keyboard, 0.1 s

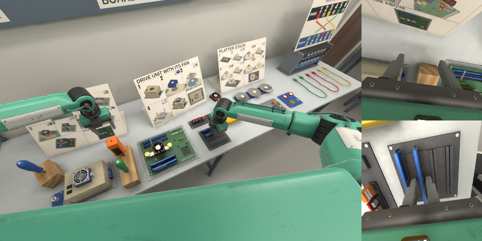R 193 693 422, 0 100 0, 43 1 -90, 18. L -371 583 368, -1 100 0, 90 1 43, 70. Base. Camera 1581, 0 81 59, 100 0 0

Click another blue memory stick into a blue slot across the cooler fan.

R> d1 x18
